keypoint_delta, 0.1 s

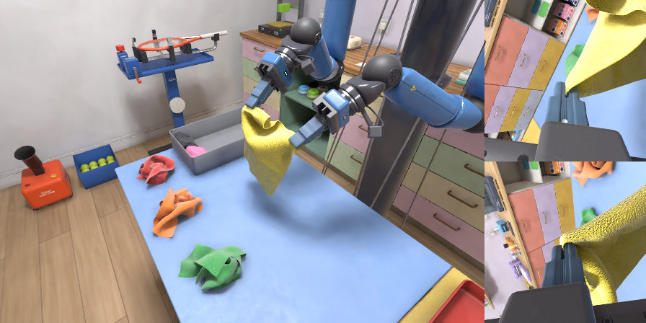R 17 298 615, -62 61 -50, 47 79 38, 2. L 110 328 485, -78 56 -28, 35 76 54, 2. Base. Camera 607, -2 62 79, 100 3 0

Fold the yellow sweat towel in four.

R497508501505507503501500500 L496483505510501478511507486 B500500500
